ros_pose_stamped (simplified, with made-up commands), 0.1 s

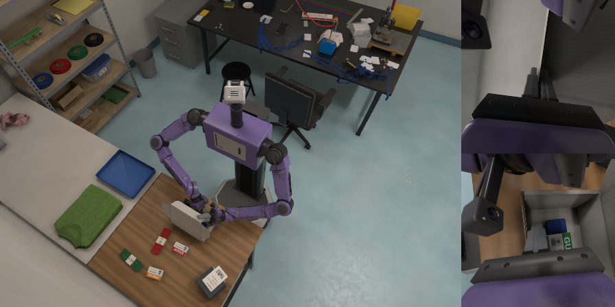R 425 -3 47, 26 57 -78, 95 0 31, 0. L 496 18 199, 67 -50 54, 63 0 -78, 8. Base. Camera 901 524 1800, -45 -30 -84, -51 86 -4
right_pose: {position: {x: 0.4251, y: -0.0035, z: 0.0473}, orientation: {x: -0.634, y: -0.698, z: -0.316, w: 0.103}}
right_gripper: {position: 0.0000}
left_pose: {position: {x: 0.4958, y: 0.0183, z: 0.1993}, orientation: {x: -0.127, y: 0.460, z: -0.695, w: 0.538}}
left_gripper: {position: 0.0083}
base: {forward: 0.0000, left: 0.0000, turn_left: 0.000}

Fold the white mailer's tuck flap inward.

right_pose: {position: {x: 0.4252, y: -0.0035, z: 0.0473}, orientation: {x: -0.634, y: -0.698, z: -0.316, w: 0.103}}
right_gripper: {position: 0.0003}
left_pose: {position: {x: 0.4962, y: 0.0191, z: 0.1989}, orientation: {x: -0.134, y: 0.465, z: -0.693, w: 0.534}}
left_gripper: {position: 0.0086}
